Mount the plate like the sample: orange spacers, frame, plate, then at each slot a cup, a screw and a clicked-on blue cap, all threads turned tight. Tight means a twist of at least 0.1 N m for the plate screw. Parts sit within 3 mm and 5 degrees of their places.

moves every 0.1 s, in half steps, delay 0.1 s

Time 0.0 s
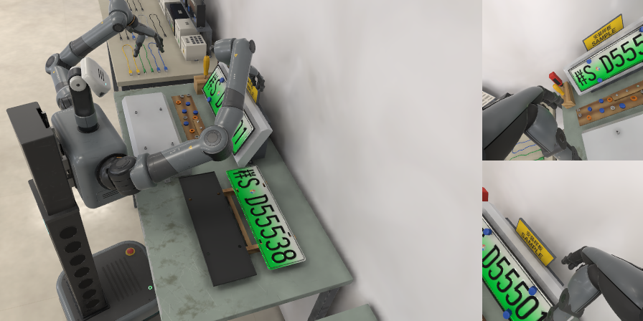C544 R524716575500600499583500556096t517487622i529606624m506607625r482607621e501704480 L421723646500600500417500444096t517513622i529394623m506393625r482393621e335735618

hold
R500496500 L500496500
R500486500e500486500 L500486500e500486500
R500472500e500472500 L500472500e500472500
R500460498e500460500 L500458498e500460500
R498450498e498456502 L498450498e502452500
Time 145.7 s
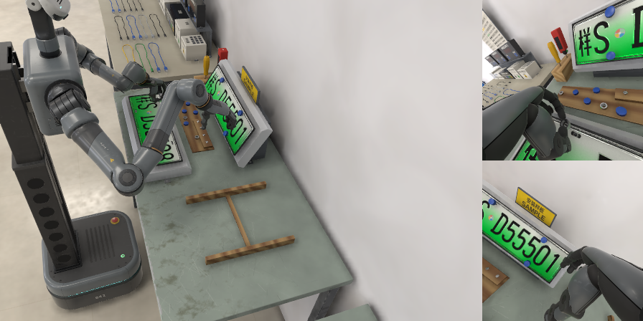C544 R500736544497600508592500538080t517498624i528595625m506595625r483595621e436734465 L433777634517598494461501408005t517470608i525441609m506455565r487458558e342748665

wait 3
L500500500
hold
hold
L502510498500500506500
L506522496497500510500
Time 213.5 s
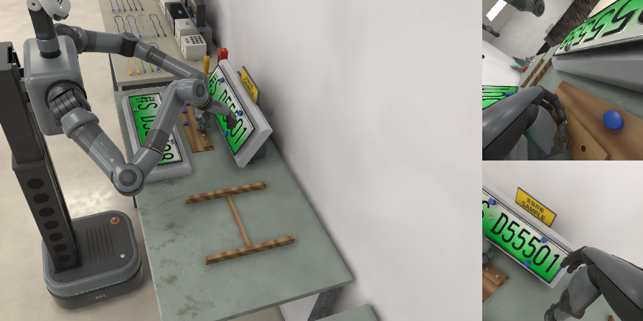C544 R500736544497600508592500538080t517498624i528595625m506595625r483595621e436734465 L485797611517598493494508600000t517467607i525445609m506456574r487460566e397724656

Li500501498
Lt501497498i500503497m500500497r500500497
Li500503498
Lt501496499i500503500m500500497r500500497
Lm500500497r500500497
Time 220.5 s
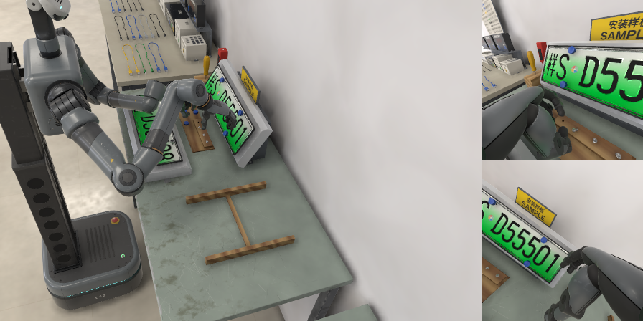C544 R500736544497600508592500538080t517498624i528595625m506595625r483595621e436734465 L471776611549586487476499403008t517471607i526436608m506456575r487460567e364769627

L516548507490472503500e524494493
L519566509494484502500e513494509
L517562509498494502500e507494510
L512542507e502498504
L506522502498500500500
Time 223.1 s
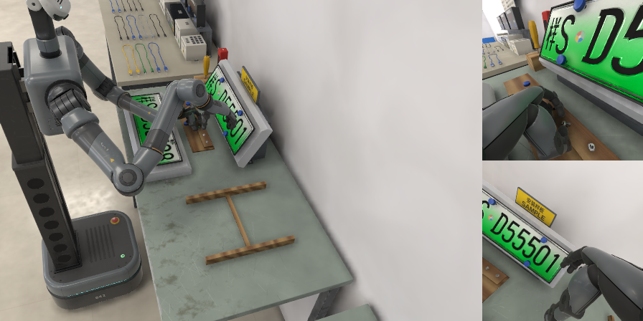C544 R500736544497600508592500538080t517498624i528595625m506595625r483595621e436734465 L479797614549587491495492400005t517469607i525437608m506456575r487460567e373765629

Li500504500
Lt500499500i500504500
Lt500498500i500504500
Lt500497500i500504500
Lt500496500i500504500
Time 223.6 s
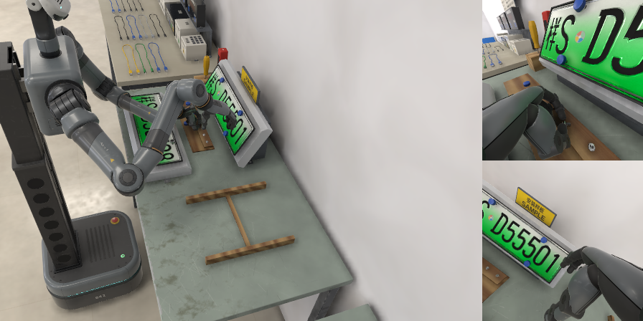C544 R500736544497600508592500538080t517498624i528595625m506595625r483595621e436734465 L479797614549587491495492400000t517466608i525444609m506456575r487460567e373765629

Lt500501500i500500501
Lt501498498i500502498m500500499r500500499
Lt501497497i500503497m500500497r500500497
Lt501497498i500503498
Lt501496499i500504499m500500497r500500497
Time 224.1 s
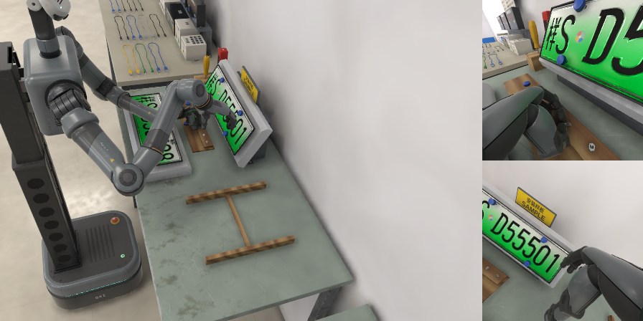C544 R500736544497600508592500538080t517498624i528595625m506595625r483595621e436734465 L479797614549587491495492400000t517465607i525445608m506456573r487460565e373765629

Lm500500497r500500497
Lm500500497r500500497
Lm500500497r500500497
Lt501497498i500503498
Lt500499499i500501499m500500501r500500501
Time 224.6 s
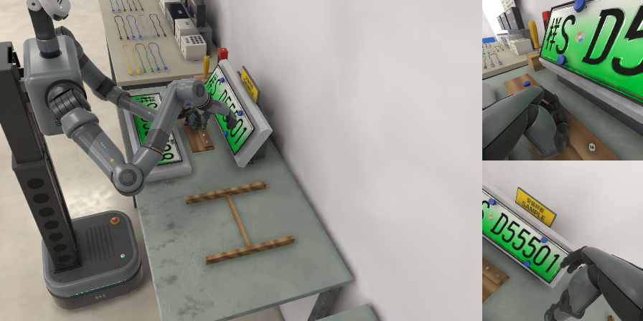C544 R500736544497600508592500538080t517498624i528595625m506595625r483595621e436734465 L479797614549587491495492400000t517465608i525446609m506456569r487460561e373765629

Lt500501500i500499500
Lt500501500i500498500
Lt500502500i500497500
Lt500505500i500494500m500500502r500500502
Li500493500m500500503r500500503
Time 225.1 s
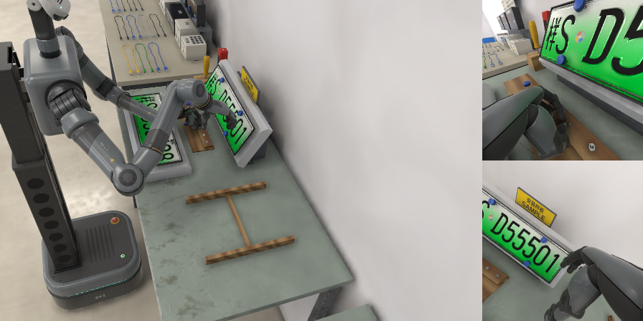C544 R500736544497600508592500538080t517498624i528595625m506595625r483595621e436734465 L479797614549587491495492400000t517466608i525444609m506456569r487460561e373765629

Lm500500504r500500504
Lm500500503
Lm500500502r500500502
hold
Lm500500501
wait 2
L500490500
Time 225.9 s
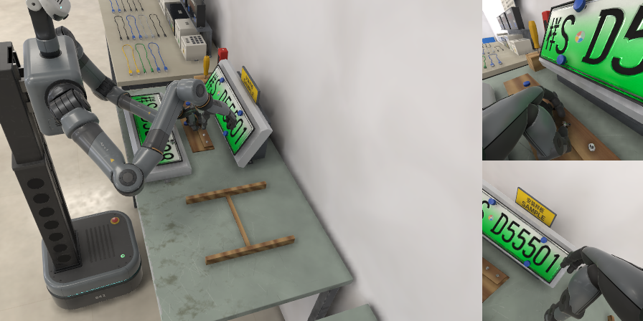C544 R500736544497600508592500538080t517498624i528595625m506595625r483595621e436734465 L479797614549587491495492400007t517471608i525437609m506456575r487460566e373765629

L498482500
L490480497
L482482497
L482484497
L484490499
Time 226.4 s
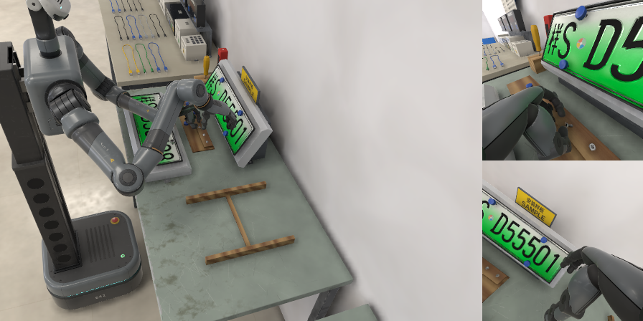C544 R500736544497600508592500538080t517498624i528595625m506595625r483595621e436734465 L478793614549587491495492400007t517471608i525437609m506456575r487460566e372765630

L492496500
hold
hold
hold
hold
L512506501500498500500
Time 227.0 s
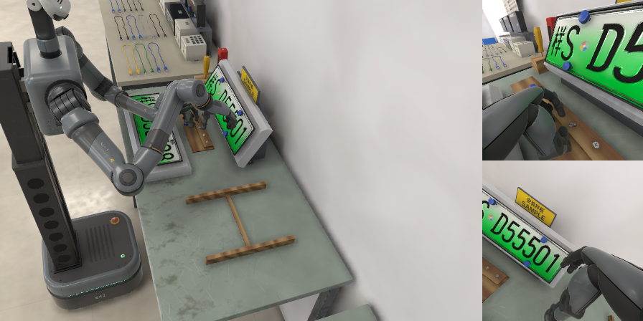C544 R500736544497600508592500538080t517498624i528595625m506595625r483595621e436734465 L476792613549587491495492400007t517471608i525437609m506456575r487460566e371766630

L522514503
L520518503500498500500
L512518501500498500500
L506514498
L500512500e502498504
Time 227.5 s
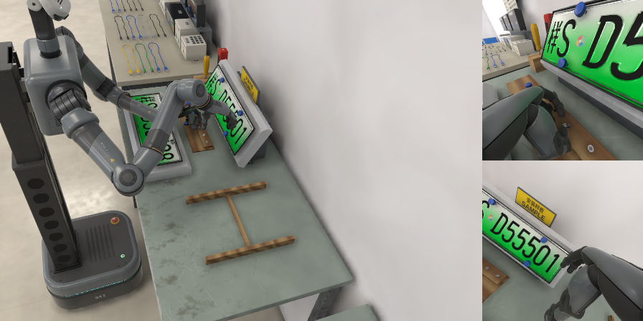C544 R500736544497600508592500538080t517498624i528595625m506595625r483595621e436734465 L479795614549587492497492400007t517471608i525437609m506456575r487460566e373765628

hold
hold
hold
L500500500t500495500i499505500
hold
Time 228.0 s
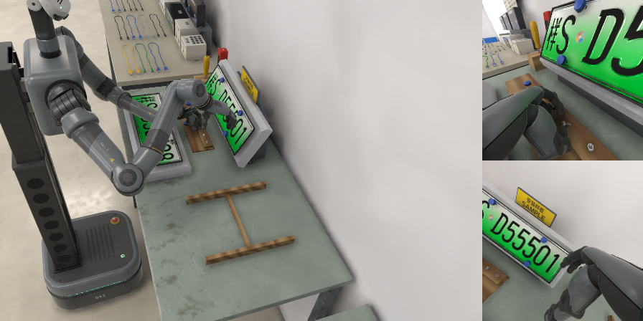C544 R500736544497600508592500538080t517498624i528595625m506595625r483595621e436734465 L480797614549587492497492400007t517470608i525437609m506456575r487460566e374765629

Li499505500
Lt500498500i499505500
Lt500498500i499505500
Lt500497500i499505500
Lt500496500i499505500
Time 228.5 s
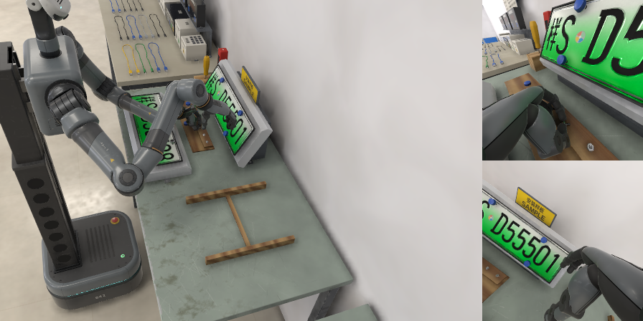C544 R500736544497600508592500538080t517498624i528595625m506595625r483595621e436734465 L480797614549587492497492400000t517465608i525446609m506456575r487460566e374765629

Lt501499499i500502499
Lt502496497i500503497m500500497r500500498
Lr500500497
Lt501494498i500504498m500500497
Lm500500497r500500497
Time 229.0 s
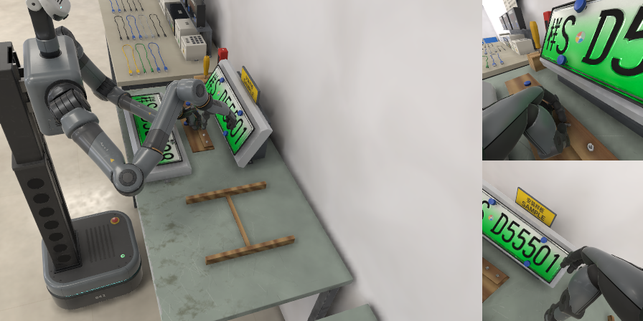C544 R500736544497600508592500538080t517498624i528595625m506595625r483595621e436734465 L480797614549587492497492400000t517465608i524447608m506456573r487460565e374765629

hold
Lt501496498m500500497r500500497
hold
Lt500500499i500498501m500500501r500500501
Lt500501501i500496501m500500505r500500505
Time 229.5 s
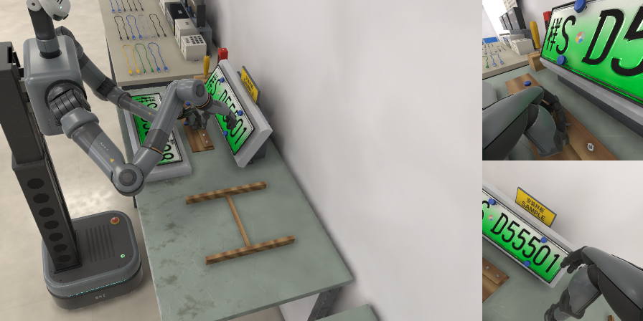C544 R500736544497600508592500538080t517498624i528595625m506595625r483595621e436734464 L480797614549587492497492400000t517462607i524450608m506456568r487460560e374765629

Lt500506501i501492501m500500505
Lt500506501i501492501
Lt500508500i501491501
Lt500504500i501492501m500500501r500500501
Li501493501m500500501
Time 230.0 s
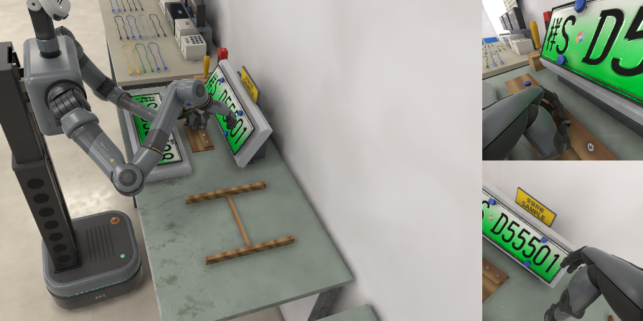C544 R500736544497600508592500538080t517498624i528595625m506595625r483595621e436734465 L480797614549587492497492400005t517469607i525439609m506456574r487460565e374765629

Li500498500m500500501r500500501
Li500501500
hold
hold
Li500501500
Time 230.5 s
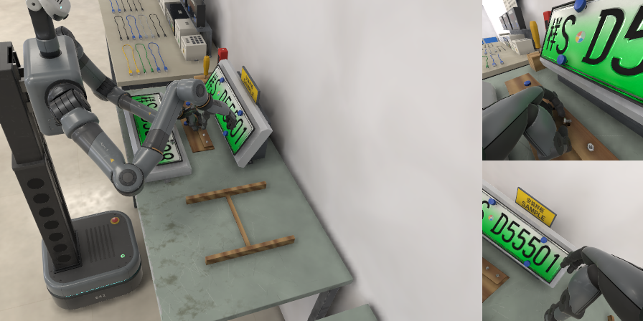C544 R500736544497600508592500538080t517498624i528595625m506595625r483595621e436734465 L480797614549587492497492400007t517470608i525437609m506456575r487460566e374765629

L500496500
L498486500
L494480500
L486480499
L482484499
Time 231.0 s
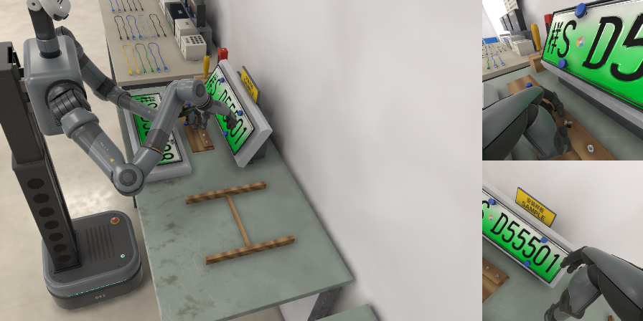C544 R500736544497600508592500538080t517498624i528595625m506595625r483595621e436734465 L479794614549587492497492400007t517470608i525437609m506456575r487460566e374765629

L482488497
L488492497
L494496500
hold
hold
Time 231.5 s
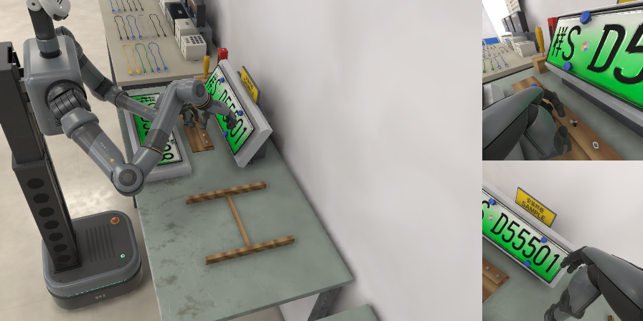C544 R500736544497600508592500538080t517498624i528595625m506595625r483595621e436734465 L475792613549587492497492400007t517470608i525437609m506456575r487460566e371766629

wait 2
L510506503500496500500
L520510507500494500500
L524512507500494500500
L522514507500496500500
L514514505
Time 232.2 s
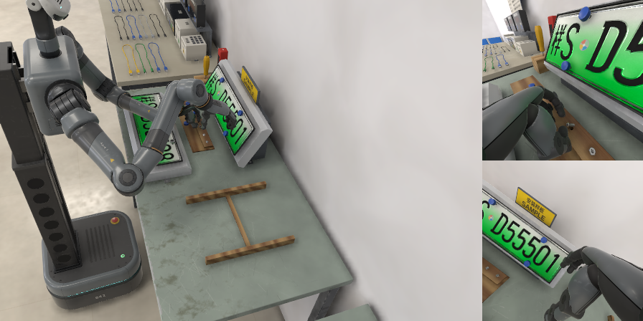C544 R500736544497600508592500538080t517498624i528595625m506595625r483595621e436734465 L479794615549587493500492400007t517470608i525437609m506456575r487460566e374765628

L504512502500498500500
L500512500
L500510498
hold
hold
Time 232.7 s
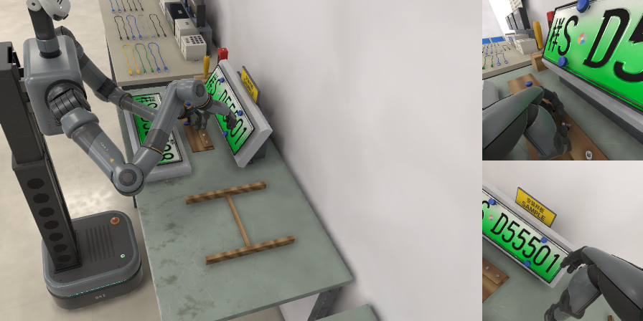C544 R500736544497600508592500538080t517498624i528595625m506595625r483595621e436734465 L481797615550587494502492400007t517470608i525437609m506456575r487460566e375765627

Lt500498500i500503500
Lt500496500i500505500
Lt500496500
Lt500497500i500505500
Lt500497500i500505500
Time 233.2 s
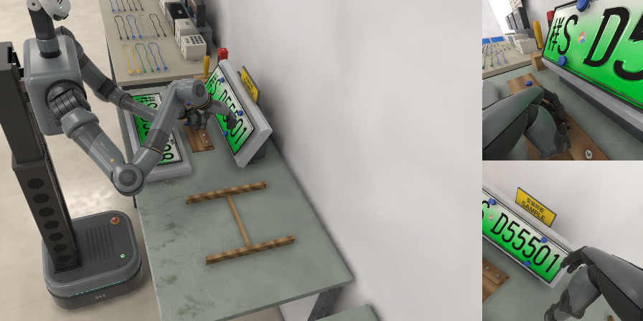C544 R500736544497600508592500538080t517498624i528595625m506595625r483595621e436734465 L481797615550587494502492400002t517467608i525442609m506456575r487460566e375765627

Lt500497500i500505500
Lt500497500i500505500
Lt500500499i500501499
Lt501497498i500503498m500500498r500500498
Li500503497m500500497r500500497
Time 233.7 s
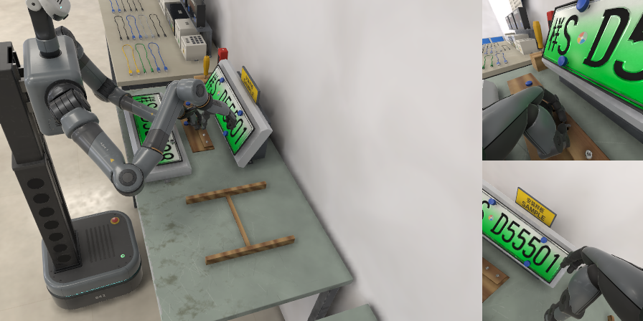C544 R500736544497600508592500538080t517498624i528595625m506595625r483595621e436734465 L481797615550587494502492400000t517465608i524447609m506456575r487460566e375765627

Lt501496498i500504498m500500497
Lt501497499i500503499m500500497r500500497
Li500502500m500500497r500500497
Lt500498500m500500497r500499498
hold
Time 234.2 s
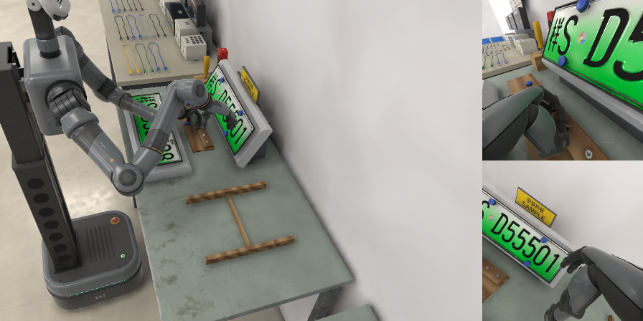C544 R500736544497600508592500538080t517498624i528595625m506595625r483595621e436734465 L481797615550587494502493400000t518463607i524449608m506456570r487460562e375765627

hold
Lt500501500i500498500m500500502r500500501
Lt500505500i501493500m500500505r500501504
Lt500507501i501489501m500500506r500501505
Lt500506501i501490501
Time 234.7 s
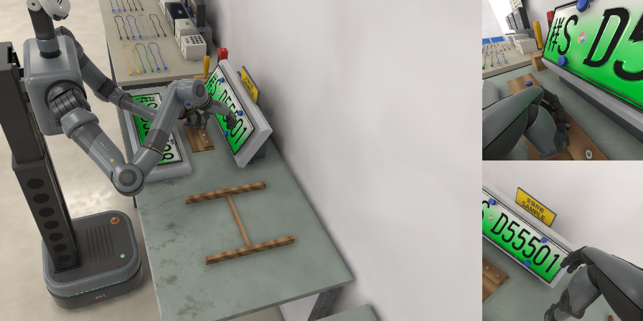C544 R500736544497600508592500538080t517498624i528595625m506595625r483595621e436734465 L481797615549587494502492400000t517465607i525445608m506456572r487460564e375765627

Lr500500502
Li500498500
hold
Li500501500
hold
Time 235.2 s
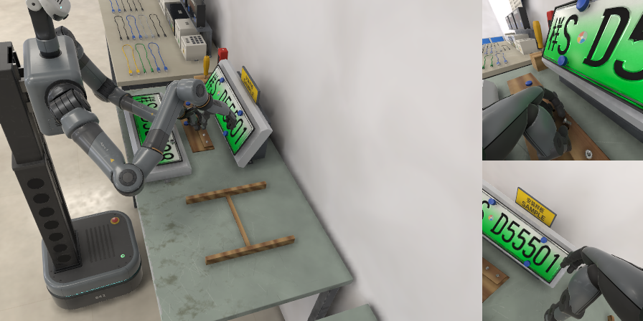C544 R500736544497600508592500538080t517498624i528595625m506595625r483595621e436734465 L481797615549587494502493400007t517470608i525437609m506456575r487460567e375765627

hold
hold
L498490500e502498508
L494480500e499498510
L486480497
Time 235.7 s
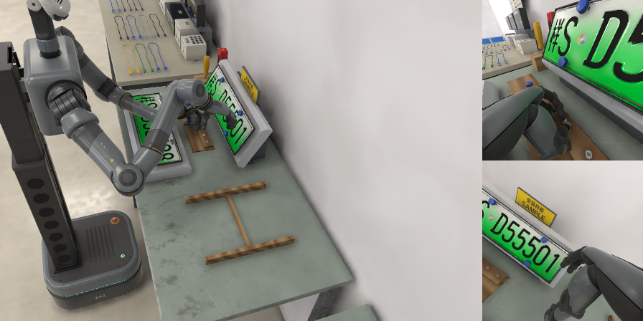C544 R500736544497600508592500538080t517498624i528595625m506595625r483595621e436734465 L480796615550587494502493400006t517470608i525438609m506456575r487460567e375764627

L478484493
L479486491
L482488493
L490494497
hold
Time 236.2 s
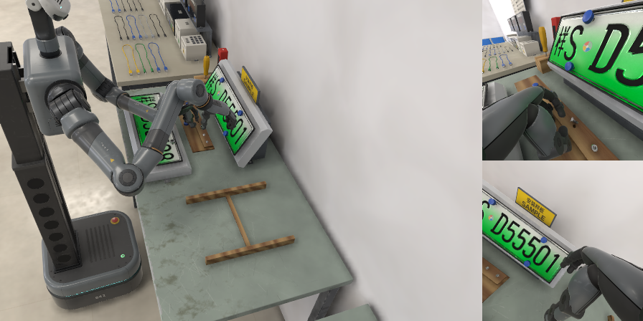C544 R500736544497600508592500538080t517498624i528595625m506595625r483595621e436734465 L476792613550587494501492400006t517470608i525438609m506456575r487460567e373765628

hold
hold
hold
L500500502500506500500t500502500i500498500
L502500504500514502500
L504500504502518506500
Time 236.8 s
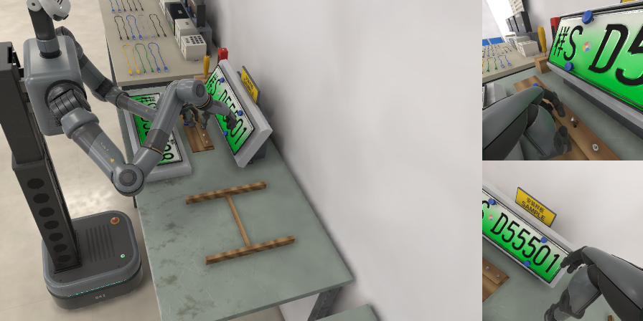C544 R500736544497600508592500538080t517498624i528595625m506595625r483595621e436734465 L476792614549587493499493400008t517471608i525437609m506456575r487460567e372766629

L504500504502520506500i500499500
L506500506502522506500
L506502506502524506500
L506500506502522506500
L504500506500522506500e498488526
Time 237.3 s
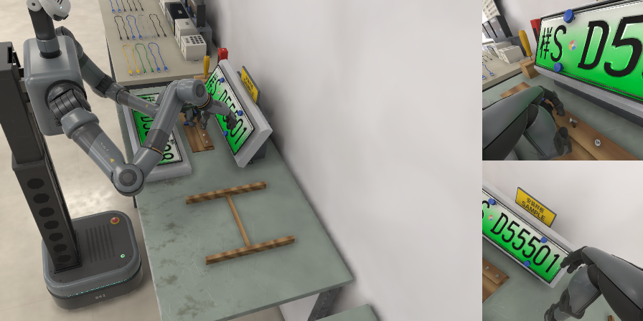C544 R500736544497600508592500538080t517498624i528595625m506595625r483595621e436734465 L477792615542589486481493402009t517472608i526435609m506456575r487460567e371764634

L504502506500522506500
L504502504502522506500
L506500504502522506500
L506498504502522506500
L504500504500516504500
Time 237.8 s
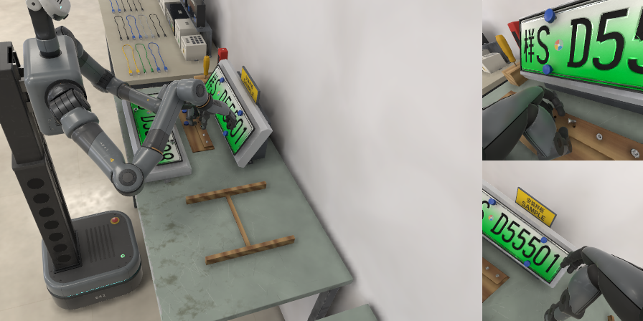C544 R500736544497600508592500538080t517498624i528595625m506595625r483595621e436734464 L478792616532592478460492409009t517472608i526435609m506456575r487460567e371762640

L502500504500510502500
hold
hold
L500500500500500500500
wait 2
L512508499500504500500
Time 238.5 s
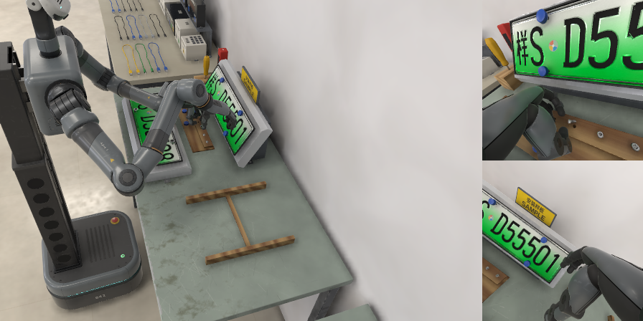C544 R500736544497600508592500538080t517498624i528595625m506595625r483595621e436734465 L478792617529593476454492412009t517472608i526435609m506456575r487460567e371760642

L522516497500506500500
L518518497
L510516499500502500500
L504514500
L500512500
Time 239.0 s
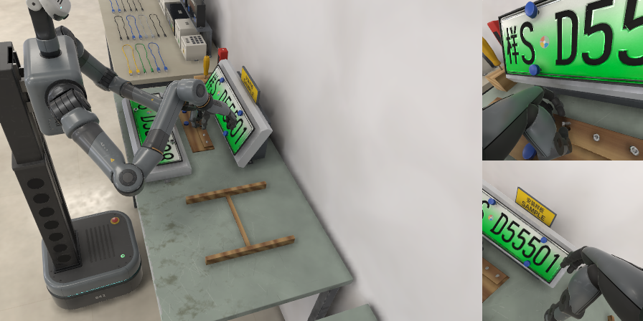C544 R500736544497600508592500538080t517498624i528595625m506595625r483595621e436734464 L482796616528593475451492413009t517472608i526435609m506456575r487460567e373760641

hold
hold
hold
L500500500t500495500i500505500
hold
Li500505500
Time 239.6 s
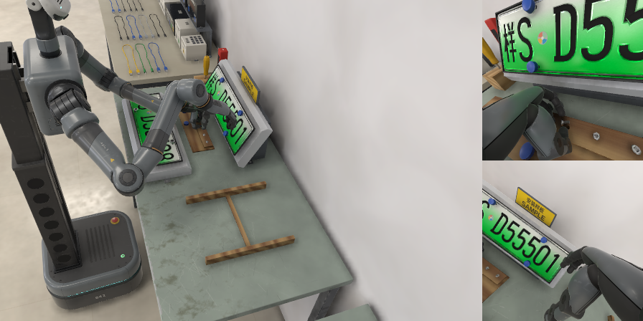C544 R500736544497600508592500538080t517498624i528595625m506595625r483595621e436734464 L482798616528593475451492413009t517472608i526436609m506456575r487460567e373760641

Li500505500
Li500505500
Lt500498500i500505500
L500500500t500497500i500505500
Lt500496500i500505500
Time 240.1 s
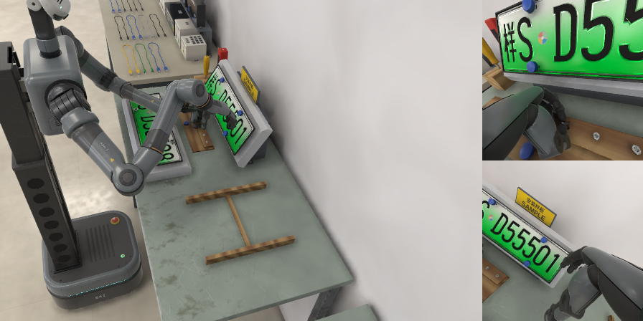C544 R500736544497600508592500538080t517498624i528595625m506595625r483595621e436734464 L482798616528593475451492413000t517466608i525445609m506456575r487460567e373760641

Lt500499499i500502498
Lt501497498i500503497m500500497r500500498
Lt501498498i500501498r500500497
Lt501497499i500502500m500500497
Lm500500497r500500497
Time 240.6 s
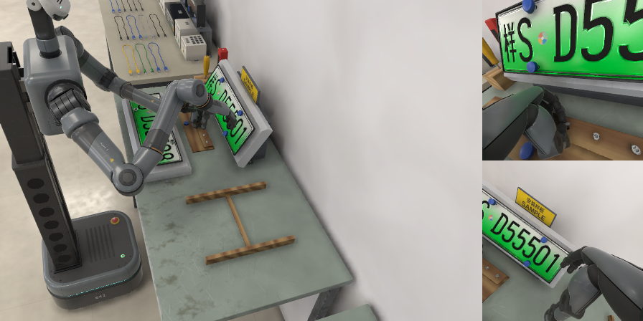C544 R500736544497600508592500538080t517498624i528595625m506595625r483595621e436734464 L482798616528593475451492413000t517465608i524448608m506456573r487460565e373760641

Lr500499498
Lm500500498r500499498
Lt500498499i500500499
Lt500502499i500495500m500500502r500500502
Lt500505500i501489501m500500505r500501504
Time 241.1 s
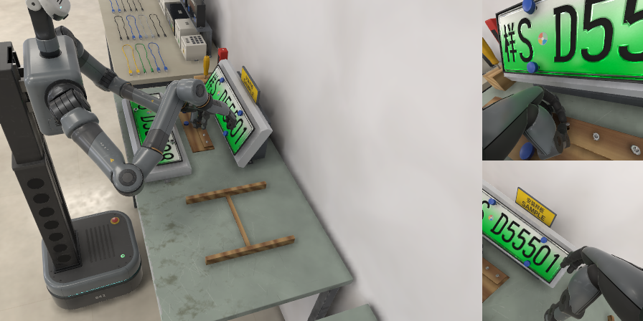C544 R500736544497600508592500538080t517498624i528595625m506595625r483595621e436734464 L482797616528593475451492413000t517465608i524448608m506456569r487459562e373760641

Lt500507500i501488501m500500505r500501505
hold
Lt500502500i500497500m500500502
Lm500500501
hold
hold
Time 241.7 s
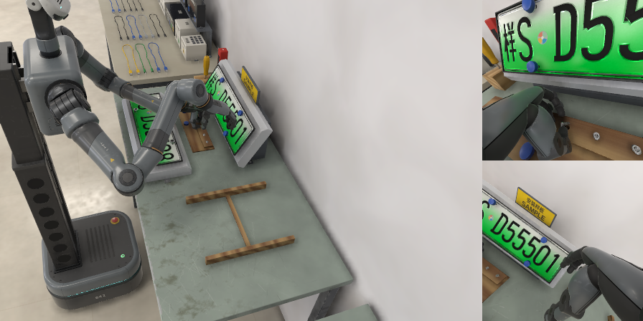C544 R500736544497600508592500538080t517498624i528595625m506595625r483595621e436734465 L482798616528593475451492413008t517471607i526436609m506456575r487460567e373760641

hold
L500502500
L500504500
L498504498
L498504498
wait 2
